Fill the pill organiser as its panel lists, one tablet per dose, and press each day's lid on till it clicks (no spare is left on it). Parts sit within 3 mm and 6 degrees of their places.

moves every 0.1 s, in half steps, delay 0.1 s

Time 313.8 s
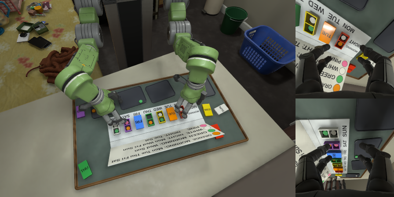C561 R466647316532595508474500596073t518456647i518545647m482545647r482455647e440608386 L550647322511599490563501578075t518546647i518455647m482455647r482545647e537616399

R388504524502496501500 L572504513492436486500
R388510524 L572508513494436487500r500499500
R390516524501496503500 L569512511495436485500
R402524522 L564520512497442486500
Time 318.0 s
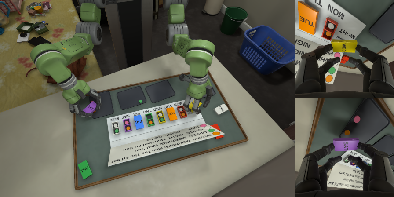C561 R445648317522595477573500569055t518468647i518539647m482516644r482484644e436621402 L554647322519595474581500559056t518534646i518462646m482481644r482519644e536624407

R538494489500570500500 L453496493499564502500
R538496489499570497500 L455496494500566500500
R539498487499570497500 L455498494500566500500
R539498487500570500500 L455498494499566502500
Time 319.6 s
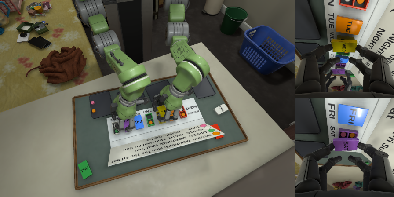C561 R475649305470595489533500406055t518468647i518539647m482516644r482484644e461614377 L514649315470595490533501405056t518534646i518462646m482481644r482519644e533614394

R504512500498510499500 L493512502500510500500
R501508503
Re498484499
R499498504501500498500
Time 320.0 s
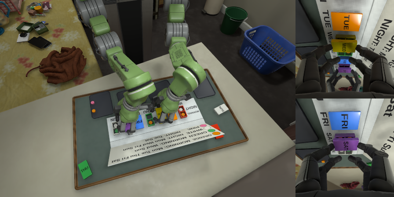C561 R477651305469595491526499403055t518468647i518539647m482516644r482484644e461614377 L513651315469595492526501403056t518534646i518462646m482481644r482519644e533614394

hold
R499498502500500500500
hold
R499500502 L500500500e502510494
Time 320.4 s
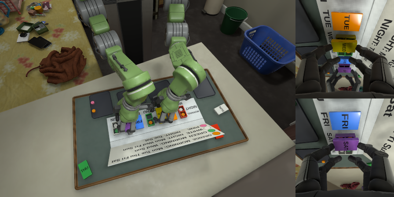C561 R476651305469595491526500403055t518468647i518539647m482516644r482484644e461613376 L513651315469595492526501403056t518534646i518462646m482481644r482519644e533614394

R499506504 L501506498
R496510505500502500500 L503512497500502500500
R497508503 L503508497
R499506504 L499508502
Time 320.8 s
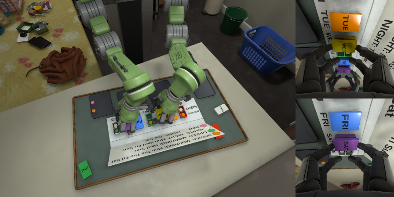C561 R476653305469595492525500403055t518468647i518539647m482516644r482484644e461615377 L513653314469595493525501403056t518534646i518462646m482481644r482519644e533616393

R499502502 L499504502
L501502503
R499500502
hold
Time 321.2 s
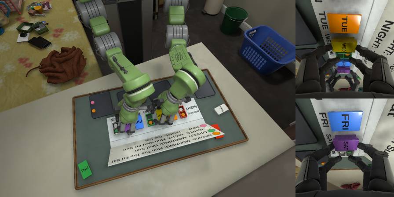C561 R476654305469595492525500403055t518468647i518539647m482516644r482484644e461616377 L513654314469595493525501403056t518534646i518462646m482481644r482519644e533616393

L499498502
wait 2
R501500503 L499500502
R502502505 L499502504
R500506504 L499506504
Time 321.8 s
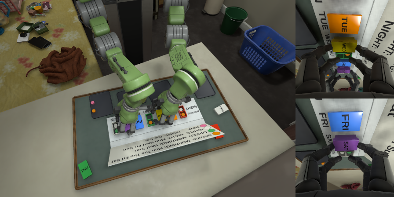C561 R476654305469595492525500403055t518468647i518539647m482516644r482484644e461616377 L513654314469595493525501403056t518534646i518462646m482481644r482519644e533616393

R499510502 L499510502
R499508502 L499508502
R499504502 L499504502
hold
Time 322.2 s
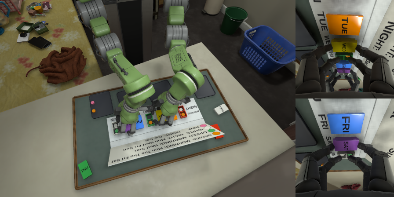C561 R476656306469595492525500403055t518468647i518539647m482516644r482484644e461617377 L513656314469595493525501403056t518534646i518462646m482481644r482519644e533617393

hold
Lt500492499i500514498
L499498502t500497500i500505500
Lt500501500i500499500m500499500r500501500
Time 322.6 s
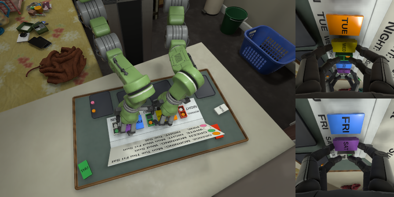C561 R476656306469595492525500403055t518468647i518539647m482516644r482484644e461617377 L513656314469595493525501403056t518534646i518462646m482481644r482519644e533617393

L499496502t500501500m500498500r500502500
L499492502t500502500i500498500m500497500r500503500
L499488502t500502500i500498500m500497500r500503500
L500486504t500506500i500494500m500492501r500508501
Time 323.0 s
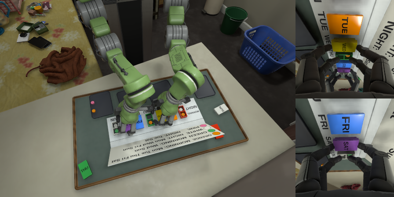C561 R476656306469595492525500403055t518468647i518539647m482516644r482484644e461617377 L513655314469595493525501403061t518537647i518460647m482478644r482521644e533616393

L500484506t500508500i500491500m500482502r500519502
L500488504t500506500i500494500m500482502r500519502
Lt500502500i500498500m500486502
Li500502500r500507501
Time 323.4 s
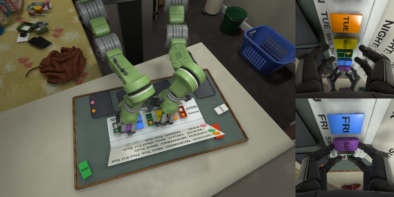C561 R476656306469595492525500403055t518468647i518539647m482516644r482484644e461617377 L513653315469595493525501403075t518543647i518453647m482461646r482539646e533616393

Li500504500m500497500
Rt500509498i500486498 Lt500497500i500502500m500503500r500497501
R499498502t500503500i500495500 L499498502t500492500i500507500m500509500r500490500
Rt500499500i500501500m500501500r500499500 L499496502t500488500i500511500m500512500r500488500
R499498502t500499500i500501500m500502500r500498500 Lt500488500i500512500m500512500r500488500
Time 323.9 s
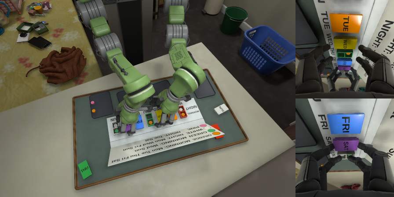C561 R476656306469595492525500403057t518467647i518540647m482516644r482484644e461617377 L513653314469595493525501403065t518538647i518458647m482463647r482537647e533616393

Rt500498500i500502500m500503500r500497500 Lt500490500i500512500m500505500r500495500
R499492502t500498500i500502500m500503500r500497500 L499500502t500495500i500506500m500505500r500495500
R499486502t500494500i500506500m500508501r500492501 L499502502t500497500i500505500
R501484496t500490499i500510499m500521502r500479502 L499504502i500502500
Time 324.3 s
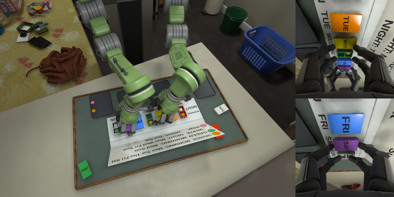C561 R476655306469595492525500403061t518465647i518542647m482519644r482481644e461616377 L513653314469595493525501403042t518527647i518470647m482472647r482528647e533616393

R503484493t500493500i500508500m500521503r500479503 L499508502t500495498i500507498m500507498r500493498
Ri500503500m500517502r500483502 L499512502t500499500i500503500m500501500r500499500
Ri500499500 L500520504i500503500
Ri500496500r500496500 L500528504t500502501i500502501
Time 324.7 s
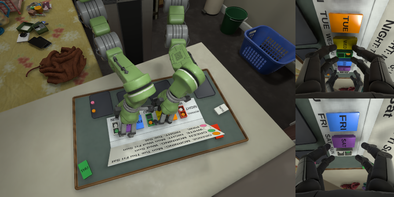C561 R477653304469595492525500403077t518457647i518550647m482540647r482460647e462615376 L513654314469595492525500403035t518524646i518474646m482476646r482524646e533616393

Ri500496500m500502500 L500536504
Ri500495500 L500540504i500500502
Ri500495500 L501542503t501503502
L501544503t501504502i500500503
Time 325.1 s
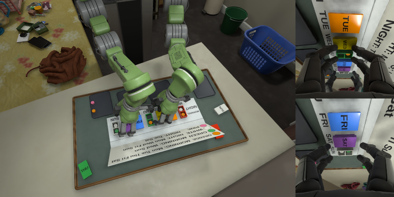C561 R477653305469595491525499403072t518457647i518545647m482542647r482458647e462615375 L513654314470595491525499403033t518524645i518475645m482475647r482525647e533616393

Ri500498500 L502542505
Re500490500 L502530505t501506503i500500504e502518511
L502520505
L500512504t501506503
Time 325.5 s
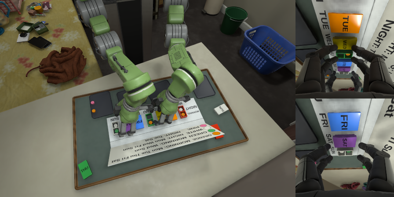C561 R476653305469595492525500403070t518457647i518543647m482542647r482458647e461613376 L513654314470595492525500403033t518524646i518475646m482475647r482525647e533617393

L500508504i500498503
L500508504t501506502
Lt501506501i500497502
hold
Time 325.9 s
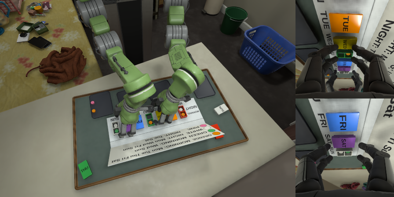C561 R477653304469595492525500403070t518457647i518543647m482542647r482458647e461614376 L513653314469595493525501403033t519525648i518476648m482475647r482525647e533617393

Li500496501
Rt501503500i500497500m500497500r500503500 L501508503t500505500i500495501m500499500r500501500
R499498502t501508500i500492500m500492500r500508500 L503498503t500510500i500488500m500493500r500507500
R499496502t500512500i500488500m500488500r500512500 L511484504t500515499i500480500m500488500r500512500
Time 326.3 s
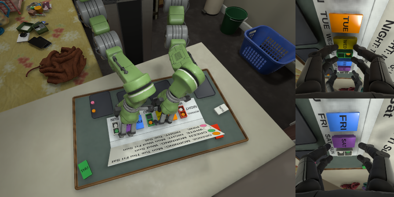C561 R477653304469595492525500403065t519460647i518541647m482540647r482460647e461613376 L513653314469595493525501403042t519532648i518474648m482473647r482527647e533617393

Rt500512500i500488500m500488500r500512500 L538470506t500513499i500475498m500483500r500517500
Rt500504500i500496500m500497500r500503500 L567464509500500496500i500486499m500486500r500514500
R500500504t500505499i500493499m500493499r500507499 L594470512500500494500i500495499
Ri500498500m500498500r500502500 L612476511503500493500
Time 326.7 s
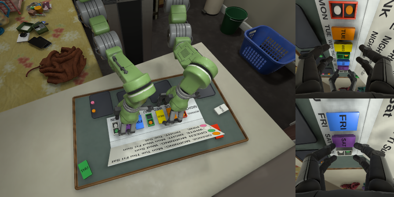C561 R477653304469595492525500403045t518469647i518531647m482531647r482469647e461613376 L527647316471595492525500403075t519544647i518453647m482457647r482543647e538613393

R499504502t500503500 L617484508504500491500i500502500
R499508502t500505499i500494499m500494499r500506499 L618488505504498491500t499500500
R499514502t500501500i500499500m500499500r500501500 L619490503502498488500
R499522504t500504499i500494499m500494499r500506499 L618492500503500486500
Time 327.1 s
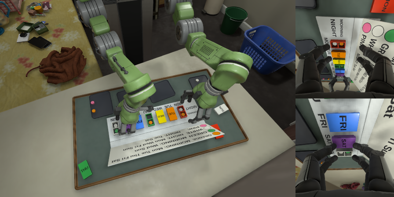C561 R477654304469595491525499403036t518474646i518526646m482526646r482474646e461614376 L553644317478597494526501403074t518544647i518455647m482456647r482544647e548607391

R497528503t500507499i500490498m500490498r500509498 L616494493504500484500
R497536503t500508499i500488498m500487497r500513497 L615498484505498482500
R495540502i500489498 L607508466506498479500e539458455
R492542503i500494499m500496499r500504499 L590520449507498475500e526454448
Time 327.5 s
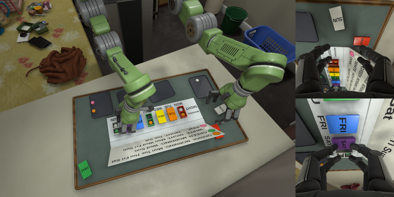C561 R477654305470595491525499403025t517476644i518517644m482515644r482485644e461615375 L578644314489599498527501404074t518544647i518455647m482456647r482544647e557598384

R493542502t502504501i500500501m500503501r500498501 L541542437506498474500
R494538500t502501502i500504502m500506502r500494502 L495558434504498478500
R493528502t502500502i500506503m500507502r500493502 L478564451501498485500
R493516502i500507503 L480558473
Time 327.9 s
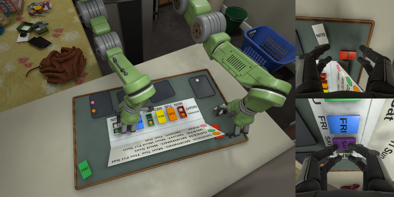C561 R477654304471595493525501403023t517476644i518515643m482519645r482481645e462615375 L583654303503600502528501404074t518544647i518455647m482456647r482544647e557594374

R494508504t501500502i500508503m500504501r500496501 L487544489499500497500
R494504504m500503501r500497501 L493524495
R496504505t501500501i500507502r500497501 L496510500
Rm500502500
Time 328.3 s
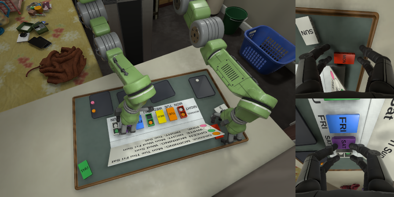C561 R477654304470595493525501403027t518476646i518519645m482523646r482477646e461614375 L582662301504600502528501404074t518544647i518455647m482456647r482544647e556596374

Rt500499500i500505501
Rr500499500
Rm500501500
Rr500499500
hold
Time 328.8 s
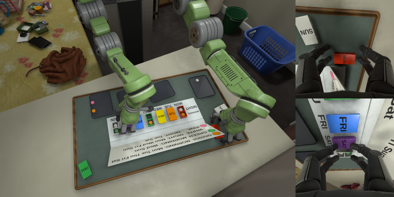C561 R477654305469595492525500403028t518477645i518521645m482524646r482476646e461615376 L582661301504600502528501404074t518544647i518455647m482456647r482544647e556596374

hold
hold
Ri500504501
L497498501
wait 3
R495500502t500496501i500505501m500503500r500498500 L495502502500502500500t500495500i500505500m500505500r500495500
R495492502t500489502i500513502m500510501r500491501 L494504500500506500500t500489500i500511500m500511500r500489500
R487482499499498502500t500482502i500520502m500517501r500483501 Lt500488500i500512500m500512500r500488500
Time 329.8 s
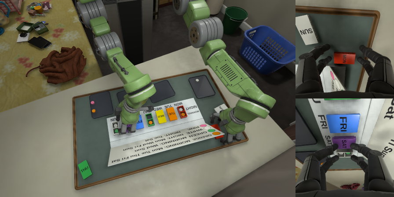C561 R477654305469595492525500403033t518475646i518524646m482525646r482475646e461615376 L581662301505600502527501404069t518542647i518457647m482458647r482543647e555596374

R477474498499496502500t500482500i500519500m500518500r500482500e491480501 Lt500488500i500512500m500512500r500488500e501498496
R462474494500492500500i500513500e483478500 Lt500495500i500505500m500500499r500498500e501500498
R448476484500490500500r500493499 Lt500496500i500505500m500499500r500500499
R438486472500488500500m500503500 Lt500498499i500504499m500506499r500494499
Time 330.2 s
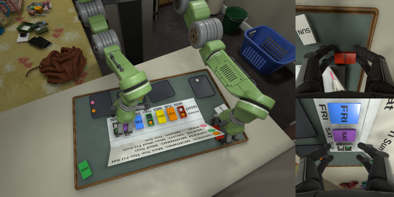C561 R471649303469595490529500404072t518456646i518543647m482543646r482457647e458611376 L581662300504600501525500403045t518530647i518469647m482464647r482539647e555597374

R437492459500486500500 Lt500494498i500509497m500513498r500488498
R440496451500486500500 Lt500493498i500512497m500517497r500484498
R444496446500486500500 L499498504
R448500441500486500500 L500486506i500505499
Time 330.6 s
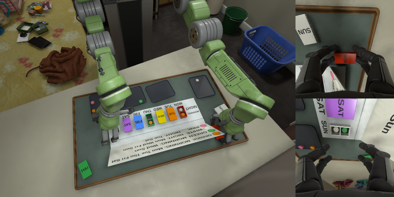C561 R457648293471595488539500408074t518455646i518545647m482545647r482455647e453611371 L581662300504600502525500403030t518524645i518478644m482466647r482538646e555597374

R453502439497488501500 L505472508
R456504436497488501500 L526452521t500506502i500491503m500506500r500490500
R461504434498488499500 L546444543m500507500r500488500
R467508436498490499500 L547450572m500509500r500486500
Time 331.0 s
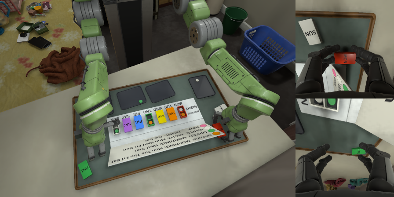C561 R447649279471595486547501412074t518455646i518545647m482545647r482455647e449607361 L585655303505600501525500403031t518525646i518478645m482465647r482538647e557597377

R471512437498490499500e493488474 L531462593m500511499r500485499e504522562
R475516443498490499500 L472476584m500513498r500484498
R481520450498492499500 L413488559m500515498r500483498
R485526460 L380498533m500517498r500482497
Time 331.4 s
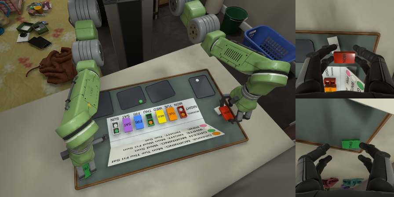C561 R441652266473595484553501415074t518455646i518545647m482545647r482455647e447601351 L585648320505600500525499403040t518528647i518472647m482463648r482535648e553604391

R489530472 L373504518m500518497r500481496
R495528485498498499500 L379506509m500520496r500481496
R500524496 L390508503502498501500m500522496r500479495
R502516501 L410510500m500523495
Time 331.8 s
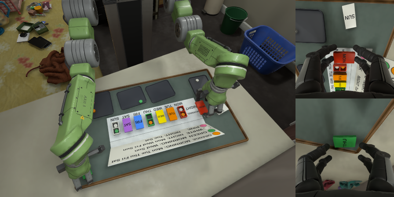C561 R439658260473595483554500416074t518455646i518545647m482545647r482455647e446598348 L559649323505600501526500403040t518528647i518472647m482463648r482535648e541608396

R503510503 L432512499m500525494r500477494
L457514501m500526494
L478514502m500527493r500475493
L493508502m500529492r500474492
